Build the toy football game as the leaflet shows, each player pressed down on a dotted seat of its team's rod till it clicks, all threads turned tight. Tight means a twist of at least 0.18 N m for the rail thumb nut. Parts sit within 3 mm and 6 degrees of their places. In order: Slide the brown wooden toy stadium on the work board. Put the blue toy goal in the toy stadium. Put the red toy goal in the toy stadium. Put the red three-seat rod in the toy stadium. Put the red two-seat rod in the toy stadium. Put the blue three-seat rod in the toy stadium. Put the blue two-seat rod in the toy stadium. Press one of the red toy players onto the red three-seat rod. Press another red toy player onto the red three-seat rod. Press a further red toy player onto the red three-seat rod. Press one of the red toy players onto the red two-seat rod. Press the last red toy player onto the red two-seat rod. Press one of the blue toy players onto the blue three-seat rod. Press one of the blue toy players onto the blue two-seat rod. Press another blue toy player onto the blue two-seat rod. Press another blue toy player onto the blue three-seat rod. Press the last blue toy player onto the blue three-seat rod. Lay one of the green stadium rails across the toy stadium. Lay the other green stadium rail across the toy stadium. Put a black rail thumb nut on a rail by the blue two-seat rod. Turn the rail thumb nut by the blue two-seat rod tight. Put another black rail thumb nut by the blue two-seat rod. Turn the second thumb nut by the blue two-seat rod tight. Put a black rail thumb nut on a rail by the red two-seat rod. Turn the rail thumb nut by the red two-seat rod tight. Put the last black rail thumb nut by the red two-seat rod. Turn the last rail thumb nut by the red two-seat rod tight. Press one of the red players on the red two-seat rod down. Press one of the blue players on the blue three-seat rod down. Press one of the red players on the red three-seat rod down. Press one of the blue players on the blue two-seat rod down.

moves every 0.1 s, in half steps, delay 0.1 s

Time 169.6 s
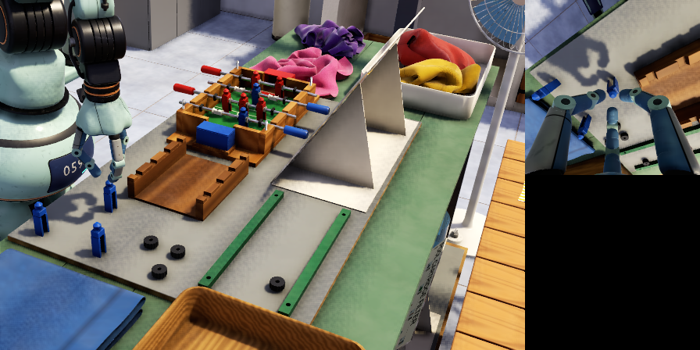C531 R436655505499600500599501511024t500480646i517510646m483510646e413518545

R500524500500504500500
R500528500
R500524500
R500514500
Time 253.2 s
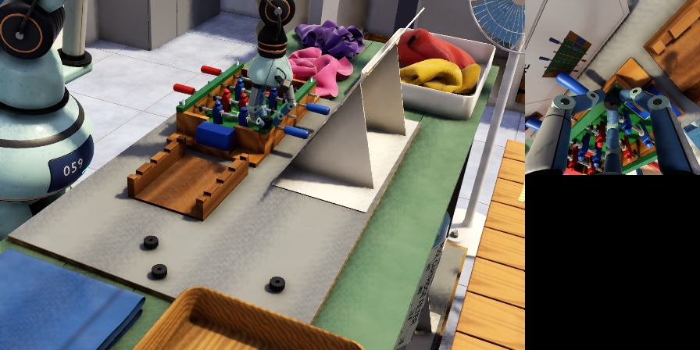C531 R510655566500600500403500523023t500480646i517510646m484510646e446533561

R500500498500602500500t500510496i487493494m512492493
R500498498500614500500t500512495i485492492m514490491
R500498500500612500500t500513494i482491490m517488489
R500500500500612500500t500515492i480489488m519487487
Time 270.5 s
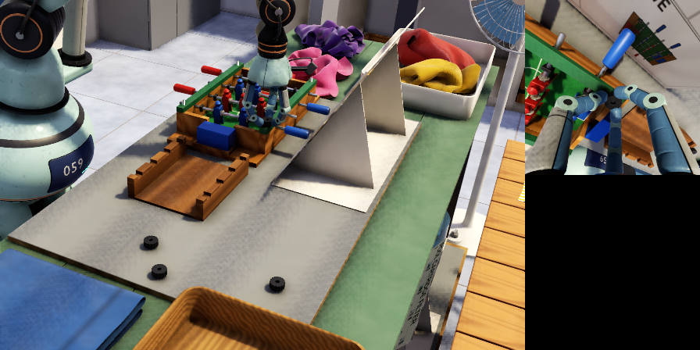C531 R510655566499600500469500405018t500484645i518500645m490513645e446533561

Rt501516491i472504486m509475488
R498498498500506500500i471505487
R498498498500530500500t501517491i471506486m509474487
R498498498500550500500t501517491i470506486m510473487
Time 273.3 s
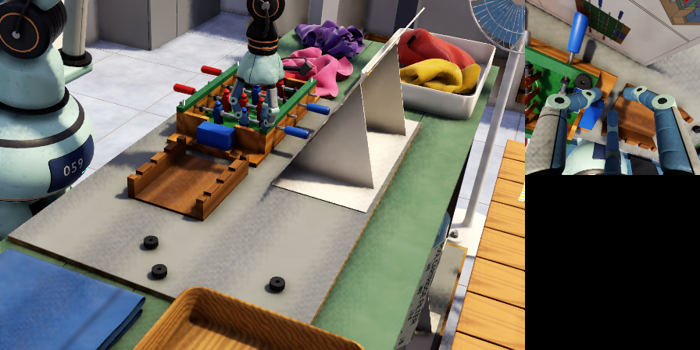C531 R504649551500600499456500410037t500474646i523513647m478513646e440528556

R450500380500464500500
R448500380500460500500
R450500382498458500500
R450500380498456500500
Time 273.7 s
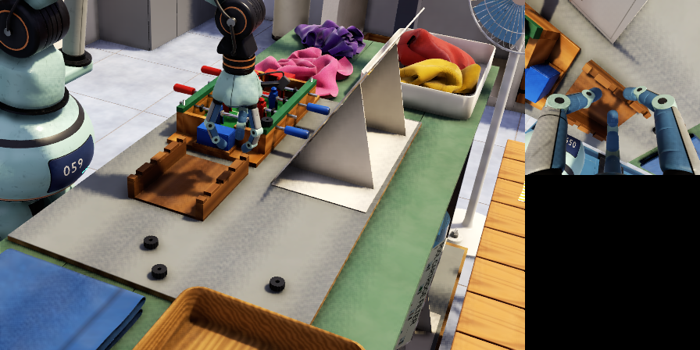C531 R493649525501600501482501402037t500474646i523513647m478513646e434526548

R450500380498456502500
R450500380498456502500
R450502380498456502500
R448502380498456500500
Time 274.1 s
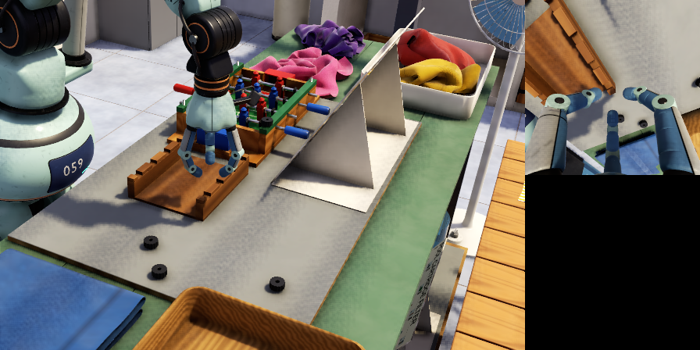C531 R482649500500600501514501401037t500474646i523513647m478513646e431527539

R450506380498458500500
R450514380498462502500
R452524384498466502500
R459546397498470502500
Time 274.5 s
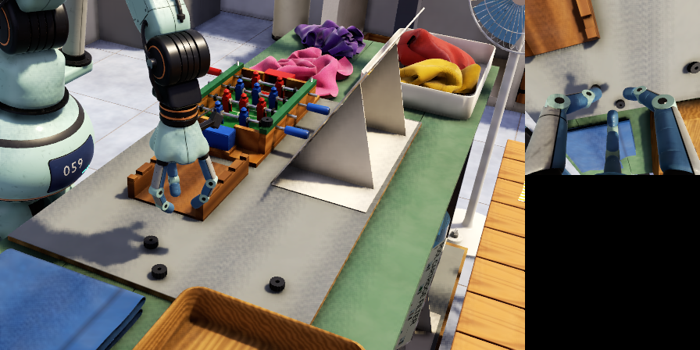C531 R471651474500600501542501409037t500474646i523513647m478513646e430531528

R468564418498474502500
R481568453498482500500
R495560482498490500500
R500536496
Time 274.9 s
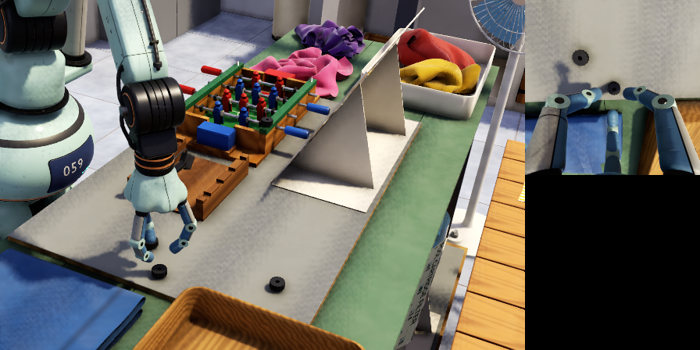C531 R465664459500600501557501418037t500474646i523513647m478513646e432540514

R502512500500498500500
hold
hold
R500510500
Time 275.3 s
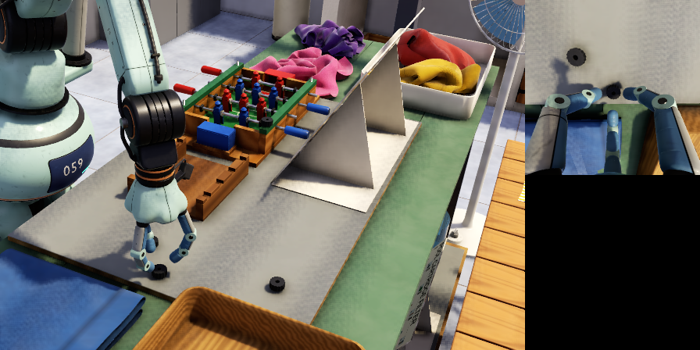C531 R465667459500600501558501418037t500474646i523513647m478513646e433543512

R502518500
R502522500498500502500
R502524502
R502520502
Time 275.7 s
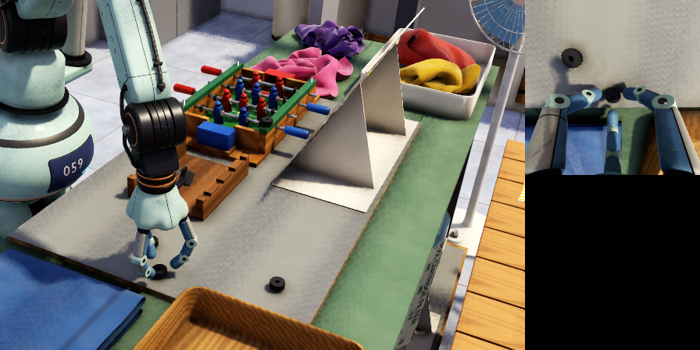C531 R465670459499600500558501419037t500474646i523513647m478513646e434544511

R502516500
R500510500
hold
hold
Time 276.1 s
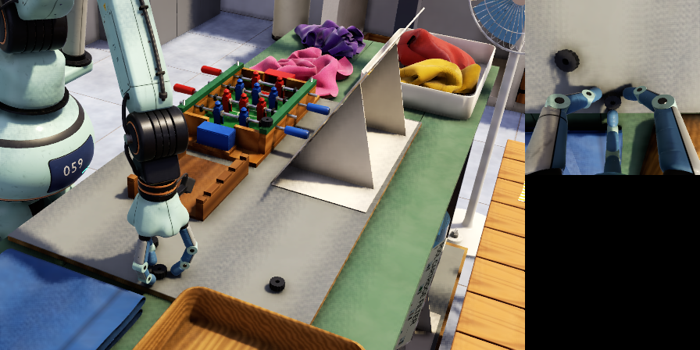C531 R465673459499600500558501418037t500474646i523513647m478513646e435546510

hold
Rt500504500i496498500m503498500
hold
Rt500504500i496498500m503498500
Rt500504500i496497500m504498500
Rt500504500i496497500m504498500
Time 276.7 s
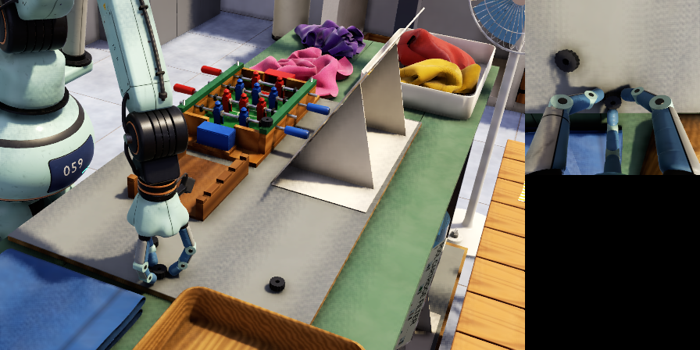C531 R465673459499600500558500418029t500477646i519511647m480512646e435546510

Rt500504500i496497500m504498500
Rt500504500i495498500m504497500
Rt500502499i495498498m504497498
Rt500510495i485492491m514492492
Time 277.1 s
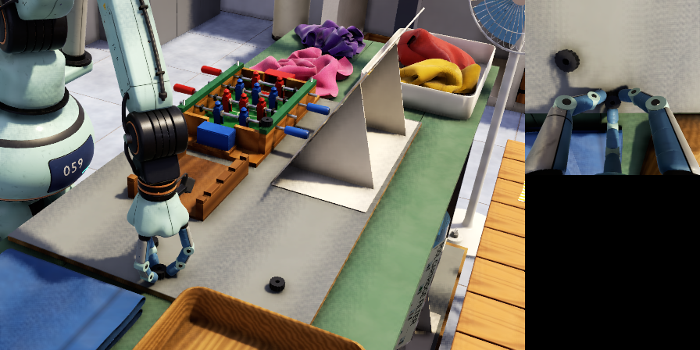C531 R465673459499600500558500418022t500481647i516509647m483510647e435546510

Rt500518490i477486484m523487485
Rt500520489i475485482m525486483
hold
Ri476486483
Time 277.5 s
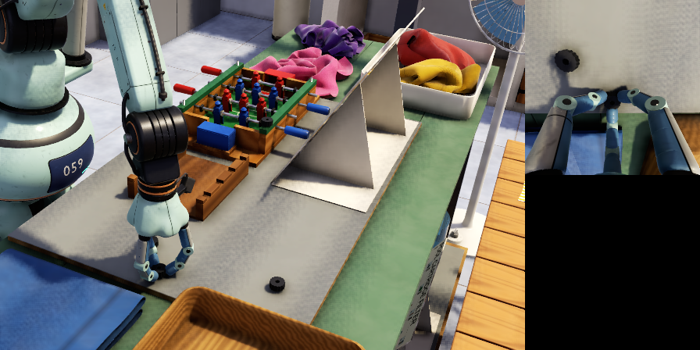C531 R465673459499600500558500418019t500482645i515508646m485509645e435546510

hold
hold
R500478500500496500500
R500454502500490500500
R499428514500470500500
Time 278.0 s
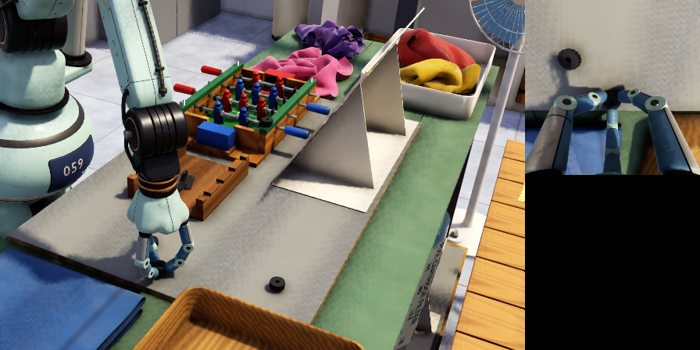C531 R465670459499600500560500420019t500483645i514508646m484508645e435545511

R500410530500448500500
R498412560500426500500
R498424586500410500500
R497446600500404500500
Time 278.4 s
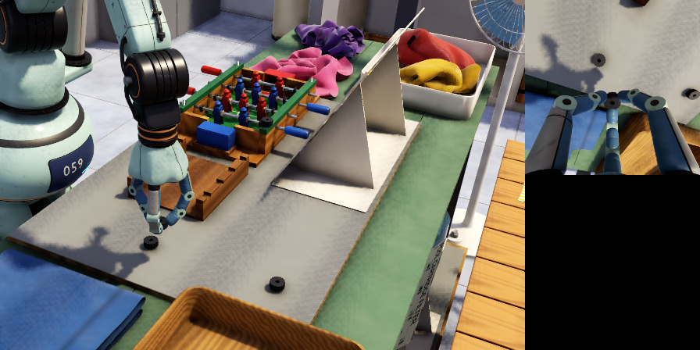C531 R465652469500600499588500453019t500483645i514508646m484508645e429534522

R498468606502400502500i477485484m524488485
R498484606502398502500
R497494600502400502500
R497498598502398500500
